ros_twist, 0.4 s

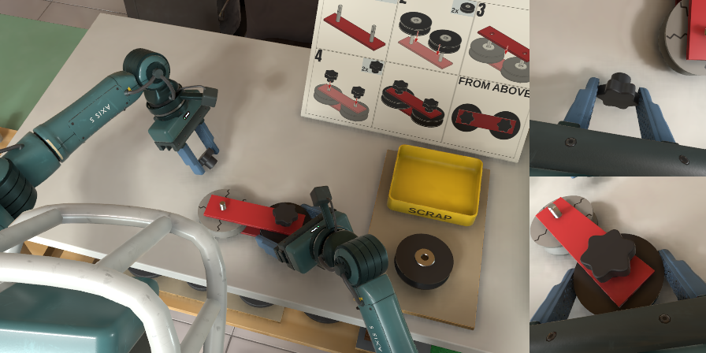R 491 -31 20, 47 68 -57, 82 -57 0, 89. L 585 148 35, -7 -41 -91, -98 19 -1, 43. Camera -56 -189 922, 57 20 -80, 28 -96 -3

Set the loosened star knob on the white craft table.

right_twist: {linear: {x: 0.000, y: 0.000, z: 0.000}, angular: {x: 0.00, y: 0.00, z: 0.00}}
right_gripper: {position: 0.081}
left_twist: {linear: {x: 0.000, y: 0.000, z: 0.001}, angular: {x: 0.98, y: -0.19, z: 0.00}}
left_gripper: {position: 0.037}
